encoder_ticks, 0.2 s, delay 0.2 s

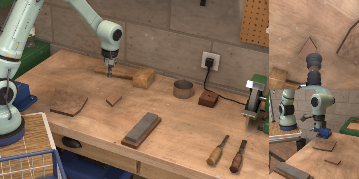R joints 65 25 3 115 -2 40 -62, 416 -521 182, 0 1 -100, 0 100 1, 40. Camera -1161 -51 1084, 81 -30 -51, -33 -94 4
2793,2338,2079,3351,2026,2507,1347,40

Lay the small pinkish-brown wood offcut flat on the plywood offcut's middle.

2745,2463,2082,3264,2014,2466,1405,40
